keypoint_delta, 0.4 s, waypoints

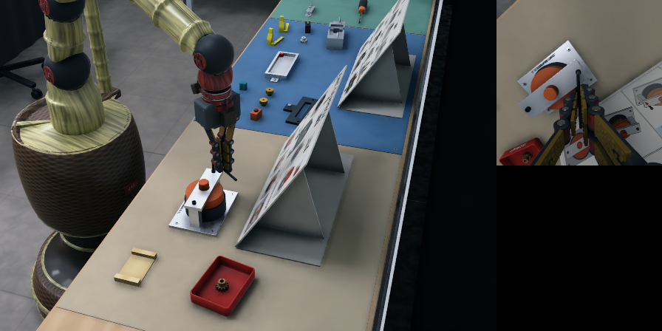R -78 813 1093, 1 100 1, 79 -1 61, 4. Base. Camera 933, -1 60 80, 100 2 0

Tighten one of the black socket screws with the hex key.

R475501493498499517499499484 B500500500
